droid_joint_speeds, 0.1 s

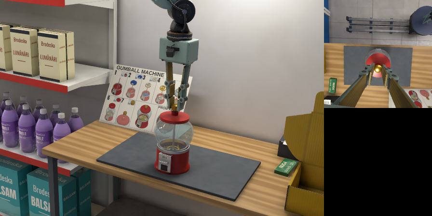R joints -38 60 65 0 55 -46, 813 613 277, 0 0 -100, -99 10 0, 28. Torso joints 291. Camera 1446 -760 789, -42 84 -33, 89 46 4

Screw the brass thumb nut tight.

[0.00, 0.00, 0.00, 0.00, -0.01, 1.56, 1.00, 0.000]
